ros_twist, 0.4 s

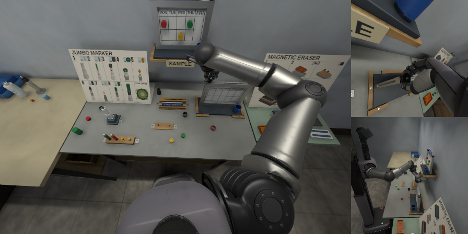R 536 -271 1005, 0 0 -100, 48 -88 0, 20, tips 7 22 104, 21 53 105, 4 56 106, -8 35 48. Base. Head -12 59. Camera 118 -16 1413, 50 -10 -86, -20 -98 0

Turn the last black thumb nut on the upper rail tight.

twist: {linear: {x: -0.001, y: 0.000, z: 0.001}, angular: {x: 0.00, y: 0.00, z: 0.00}}
gripper: {position: 0.032}
thumb: {thumb_x: 0.007, thumb_y: -0.014, thumb_z: 0.002}
index: {index_x: 0.000, index_y: 0.019, index_z: 0.001}
middle: {middle_x: 0.001, middle_y: 0.014, middle_z: 0.001}
ring: {ring_x: 0.000, ring_y: -0.001, ring_z: 0.007}
cmd_vel: {linear: {x: 0.000, y: 0.000}, angular: {z: 0.000}}
head: {pan: 0.00, tilt: 0.00}
